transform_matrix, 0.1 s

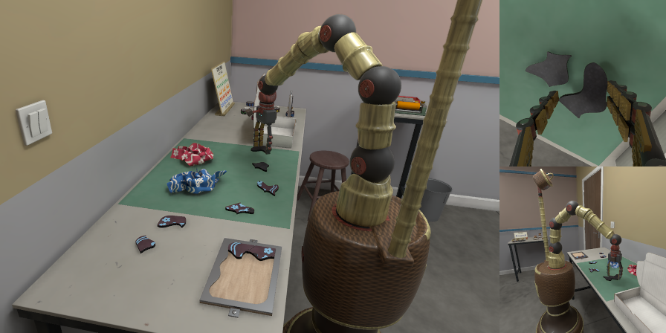R 376 -453 70, 1 0 -100, 52 -85 1, 78. Base. Camera 346 977 653, 5 -90 -43, -100 -8 5
matrix: 0.852 0.524 0.011 0.376 0.524 -0.852 0.000 -0.453 0.009 0.006 -1.000 0.070; gripper: 0.078
base: 0.000 0.000 0.000

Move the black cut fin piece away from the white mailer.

matrix: 0.818 0.575 -0.003 0.314 0.575 -0.818 -0.001 -0.479 -0.003 0.000 -1.000 0.069; gripper: 0.077
